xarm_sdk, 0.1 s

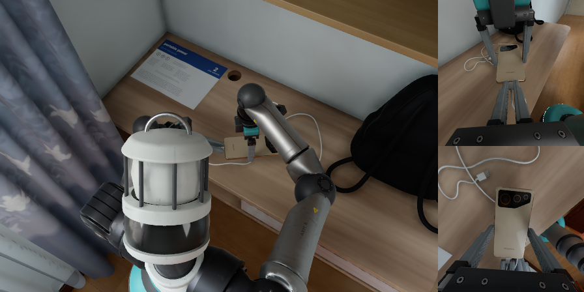R 422 88 88, -2 0 -100, -79 -62 1, 74. L 368 158 93, 49 -65 -58, -79 -61 2, 10. Camera -70 -190 1073, 39 31 -87, 55 -84 -5
right.set_servo_cartesian([421.8, 88.3, 88.1, 179.1, 0.7, -52.0])
right.set_gripper_position(786)
left.set_servo_cartesian([368.0, 158.1, 93.2, 178.4, -54.9, -51.0])
left.set_gripper_position(110)

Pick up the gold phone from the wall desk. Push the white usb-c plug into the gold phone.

right.set_servo_cartesian([423.7, 85.9, 89.0, 179.2, 0.2, -52.2])
right.set_gripper_position(682)
left.set_servo_cartesian([366.9, 159.5, 93.0, 178.3, -54.5, -51.0])
left.set_gripper_position(2)
